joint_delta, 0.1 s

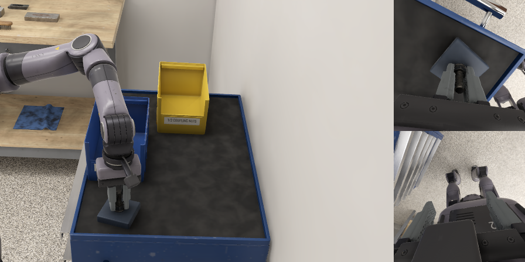R joints 129 0 -78 85 -51 102 -86, 275 50 245, 0 0 -100, 0 -100 0, 94. L joints 117 39 -125 76 -65 80 -3, 530 304 40, 1 -1 -100, -52 -86 0, 20. Torso joints 370. Camera 1236 -267 858, -54 63 -55, 73 68 7

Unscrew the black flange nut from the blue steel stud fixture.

R499499499498499500499500 L493501499500496493500480
